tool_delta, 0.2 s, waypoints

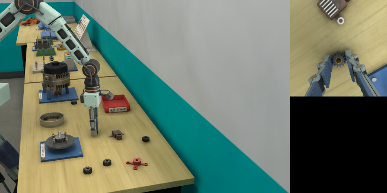R -220 683 1421, 0 100 -1, -4 -1 -100, 30. Base. Camera 1486, 0 35 94, 100 -1 0

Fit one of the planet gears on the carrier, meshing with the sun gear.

R499503491500500502488
